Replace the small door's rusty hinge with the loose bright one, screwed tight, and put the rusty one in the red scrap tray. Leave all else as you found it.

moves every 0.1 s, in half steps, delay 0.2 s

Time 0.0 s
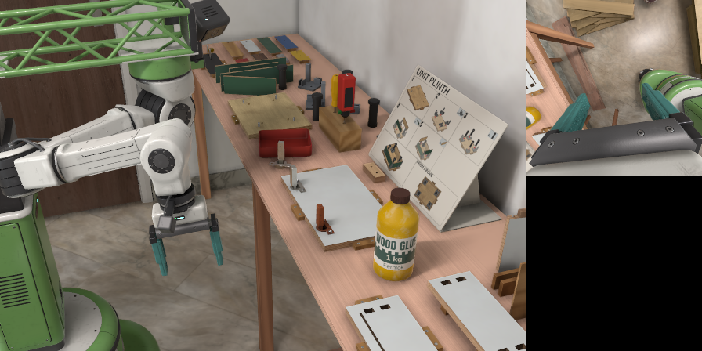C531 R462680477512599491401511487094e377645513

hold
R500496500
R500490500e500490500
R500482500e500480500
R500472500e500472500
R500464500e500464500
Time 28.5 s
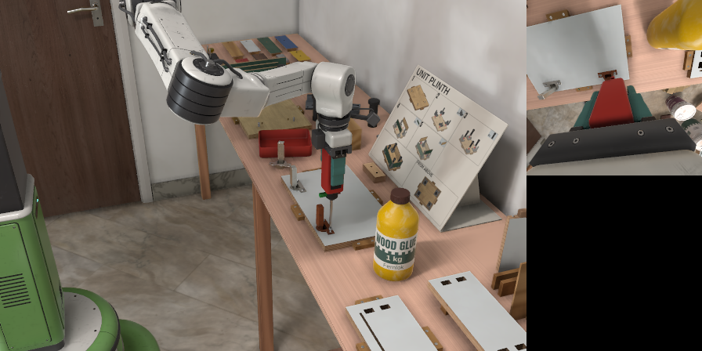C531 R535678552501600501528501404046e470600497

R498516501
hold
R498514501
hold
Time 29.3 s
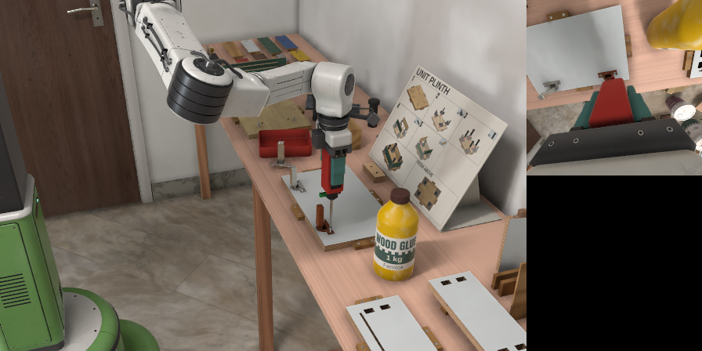C531 R535678552501600501528500404046e470600497

R497504499
R498494501
R500484511
R503476521
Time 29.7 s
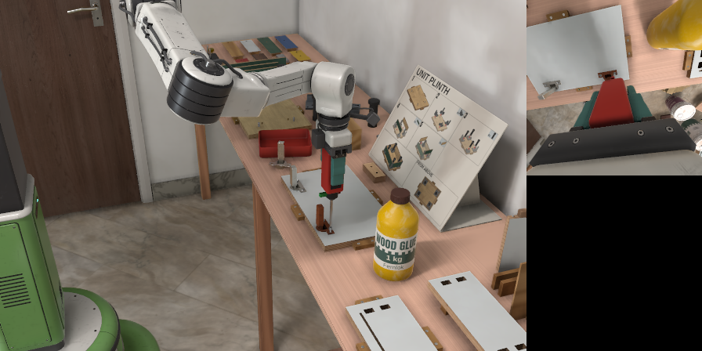C531 R534678552501600501528501404046e469600497

R500480533
R495488542
R486498542
R478506534
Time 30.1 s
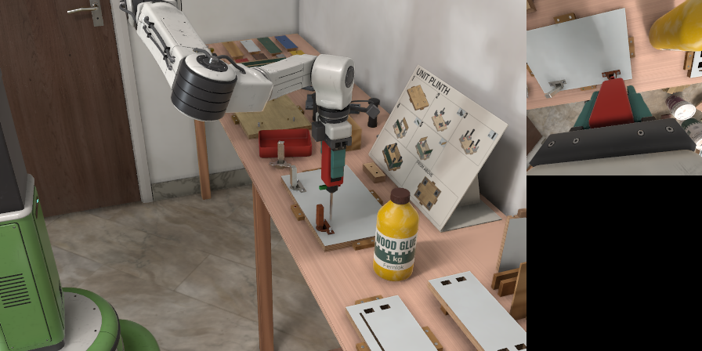C531 R534675557501600501528501404046e473599499

R483514521
R493518508
R496514502
hold
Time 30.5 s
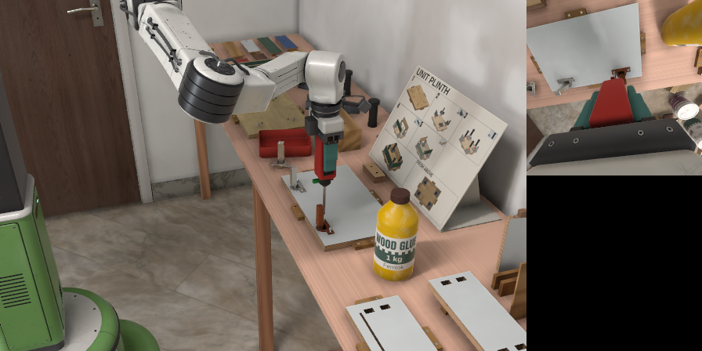C531 R531677563501600501528501404046e474602500

R500498500
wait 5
R500500500
R500504500499502498500
R500508500
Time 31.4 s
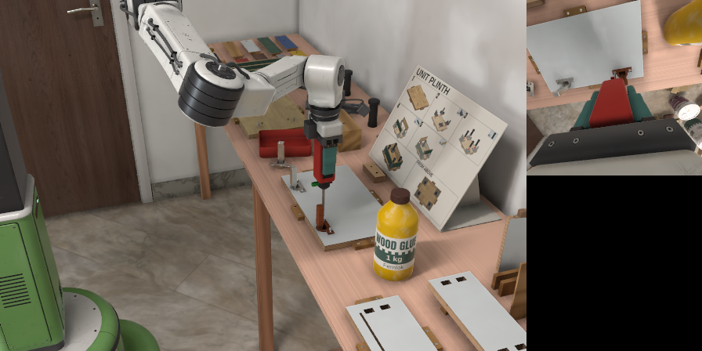C531 R531678563501600501528501404046e474602500

R500508500
R500512500
R500512500
R500512500
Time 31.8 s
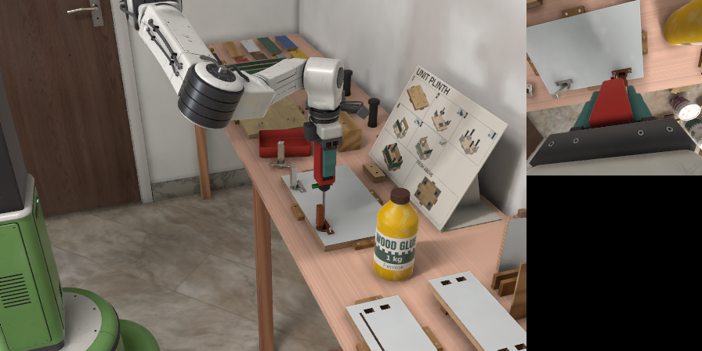C531 R531680563501600501527500404046e474604500

hold
hold
hold
hold
